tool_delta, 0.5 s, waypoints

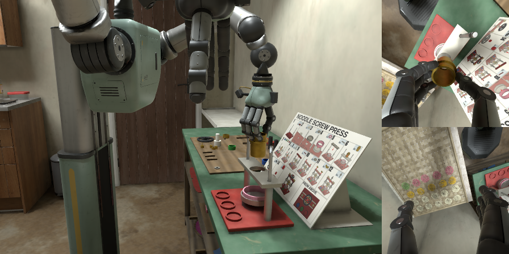R 19 30 397, 0 100 0, 15 0 99, 126, tips 0 -75 145, 23 74 147, 0 74 147, -23 74 147. L 210 216 854, 0 100 2, 79 -1 61, 42, tips 0 27 144, 23 -23 146, 0 -32 147, -23 -23 146. Base. Camera 469, 0 22 98, 100 1 0

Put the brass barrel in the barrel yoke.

R500501500500500500500 L499499526500499500485t500484495i500504499m500518496r500503499 B500500500
